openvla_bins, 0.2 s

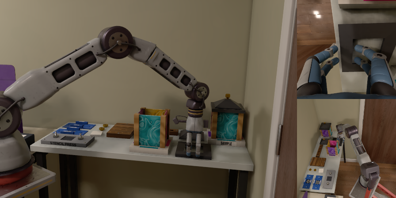R 187 213 1152, -2 98 21, 19 -20 96, 41, tips 18 -29 146, 18 29 147, -18 29 147, -18 -29 147. Base. Camera 470, 1 -98 -20

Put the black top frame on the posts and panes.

128 135 129 128 128 128 51 128 134 128 128 123 128 128 122 128 128 134 128 128 128 128
